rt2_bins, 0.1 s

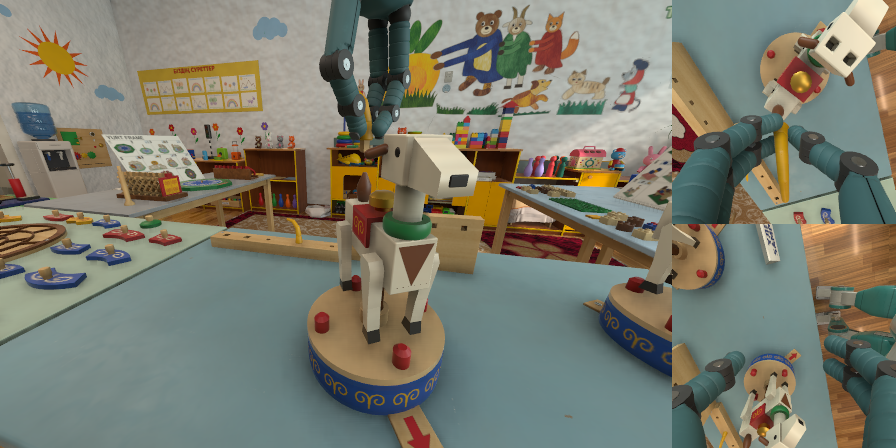R 349 -109 272, 0 0 -100, -100 1 0, 71, tips 0 -44 146, 12 43 147, -12 44 147. L 426 121 256, 4 3 -100, -96 29 -3, 3, tips 0 11 146, 12 -9 147, -12 -10 147. Base. Head 25 19. Camera 184 39 238, 86 40 -33, 42 -91 0

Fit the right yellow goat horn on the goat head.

0 128 128 128 128 128 128 110 128 128 128 128 128 128 128 128 128 113 118 135 129 128 115 255 128 128 128 128 128 128 128 128 128 128 128 128 128 128
